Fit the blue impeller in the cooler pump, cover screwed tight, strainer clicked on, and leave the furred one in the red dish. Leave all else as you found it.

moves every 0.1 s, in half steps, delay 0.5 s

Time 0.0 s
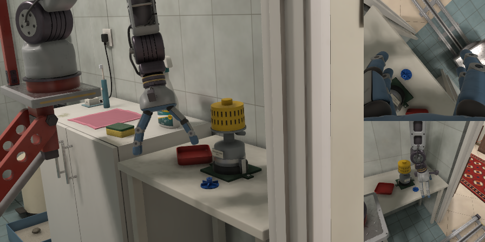C514 R485592560511595472401512504126t518426647i518574647m482574647r482426647e463439588

hold
B500505500
B499517500
B499533500
B499546501
B498551501
B498549501
B499540500
B499526500
B499510500
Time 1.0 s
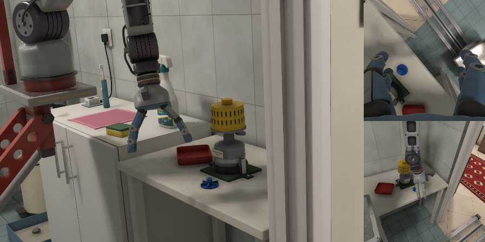C514 R478592570511595472401512504126t518426647i518574647m482574647r482426647e456440599

hold
hold
hold
hold
hold
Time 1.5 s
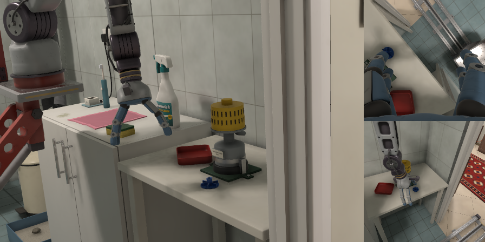C514 R467592585511595472401513504126t518426647i518574647m482574647r482426647e445439614

R517486515494490499500t500502500i500498500m500498500r500502500
R535474530486478497500t500504500i500497500m500497500r500503500
R539470535483470496500t500511504i500483505m500483505r500517505
R535472530485466498500t500501500i500499500m500499500r500501500
R531474527486466500500t500501500i500498500m500498500r500502500
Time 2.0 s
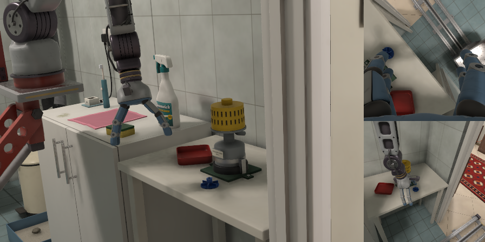C514 R467592585511595472401512504126t518426647i518574647m482574647r482426647e445439613

R530476526487466499500t500516502i500476502m500476502r500524502
R527478523486464497500t500498499i500504498m500504498r500496498
R526480522486464497500t500495498i500508497m500508497r500492497
R526482522487464499500
R523482521489464498500
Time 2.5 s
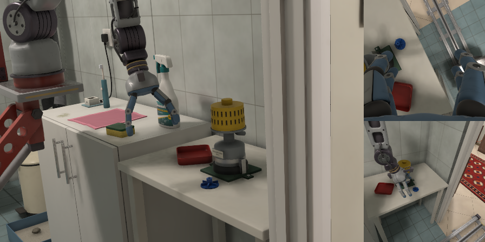C514 R477585593521591464404513475119t518432648i518567648m482567648r482433648e447435624

R522482519489464498500
R522482517488466496500
R523482518488466496500
R522482519488464496500
R522482519489464493500
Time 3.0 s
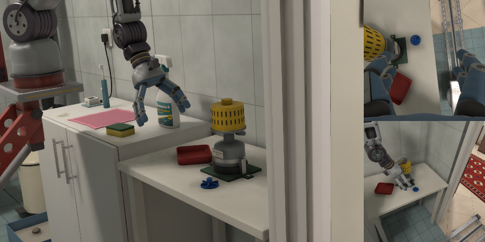C514 R484579599536585463418509443120t518432647i518568647m482568647r482432647e446432629

R524480520487466491500
R529476524486468490500
R540474529487468487500
R556476533489474483500
R570484532492480484500
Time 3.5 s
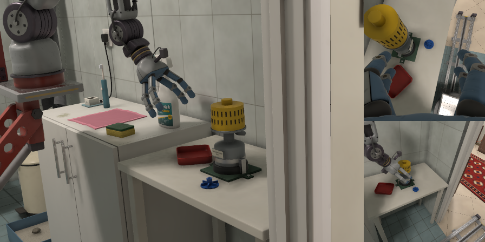C514 R491574604551580468442504419121t518431647i518569646m482569646r482431646e444431631

R563504517495488489500
R547522499
R525520494
hold
hold
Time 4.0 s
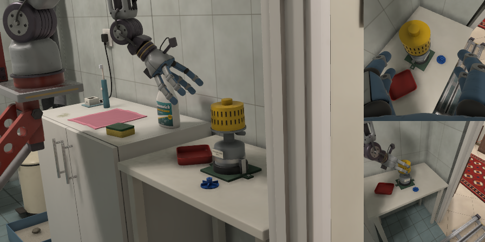C514 R505568612568569475465500406121t518431647i518569646m482569646r482431646e446431634

R513514494t500503500i500498500m500498500r500502500
R531528490t500506500i500495500m500495500r500505500
R545538486i500495500m500495500r500505500
R550542485i500495500m500495500r500505500
R550542485500498500500t500501500i500495500m500495500r500505500
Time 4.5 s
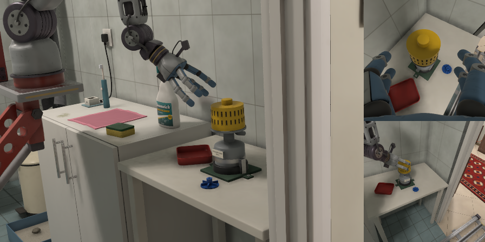C514 R511571612570567475467500406121t518431647i518569646m482569646r482431646e451435633

R542538488t500501500i500495500m500495500r500505500
R531528490t500502500i500495500m500495500r500505500
R523520492t500503500i500495500m500495500r500505500
R511510495t500504500i500495500m500495500r500505500
R503502498t500504500i500495500m500495500r500505500
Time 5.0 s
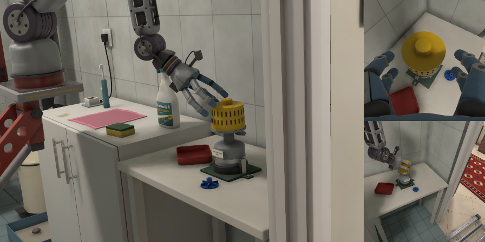C514 R522581608570567476468500405108t518438647i518561647m482561647r482439647e460446630

Rt500504500i500495500m500495500r500505500
Rt500504500i500495500m500499500r500501500
R500500500t500504499i500499500
Rt500504499
Rt500499500i500497500m500497500r500503500
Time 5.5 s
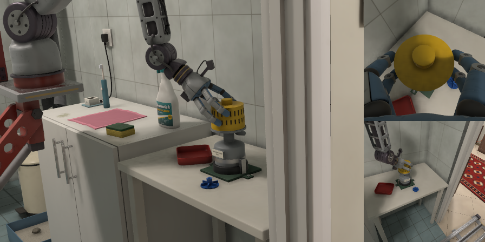C514 R528585607570567476468500405095t518442647i518554646m482554646r482446646e463451629

Rt500512501i500478499m500478500r500522500
Rt500526499i500460494m500460495r500540495
Rt500536495i500449488m500448489r500553489
Rm500449488
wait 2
R501494502i500450487
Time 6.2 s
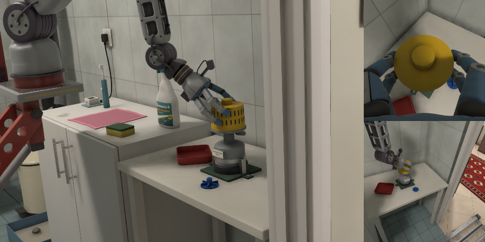C514 R528585606570567476468500405085t519448647i518549646m482551647r482448646e463451629

R500486500
R500474500
R500464500
R501452502
R500438500
R498438501
R500450500
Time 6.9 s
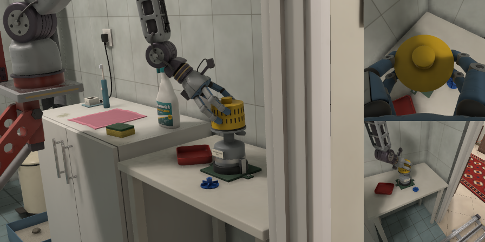C514 R528582607570567476468500405085t519449647i518549646m482551647r482449647e462448629

R500472500
hold
hold
R500500500
R499498503
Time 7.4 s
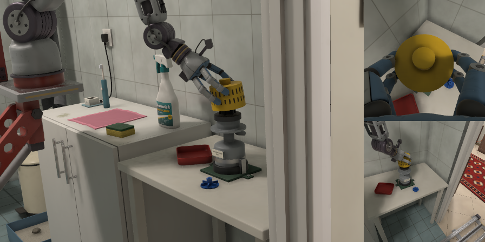C514 R528568607570567476468500405085t519449647i518549646m482551647r482449647e453437633

R504490521502496503500
R510486546502490506500
R514496571502486506500
R517512591502482506500
R518524600500480507500
R520530599500480507500
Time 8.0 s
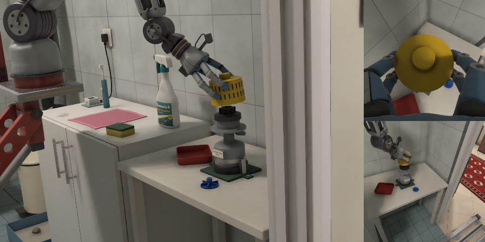C514 R528566609570568477469500405085t519449647i518549646m482551647r482449647e451435634

R519542594502480506500
R517556586502482506500
R513574570500484504500
R510586553499488503500
R505598535501492502500
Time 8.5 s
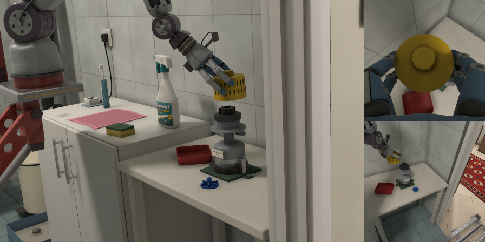C514 R533570633568573489485499401085t519449647i518549646m482551647r482449647e455436646

R504602521
R503604508
R500600504
R500586500
R500568500
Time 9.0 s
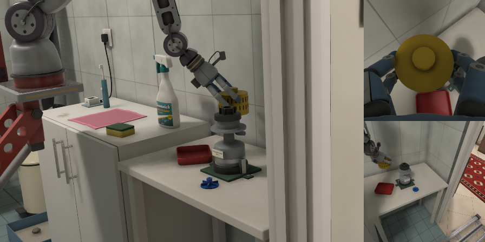C514 R536591650566575497497499400085t519449647i518549646m482551647r482449647e469452653

R499548498
R497532499
R500516500
hold
hold
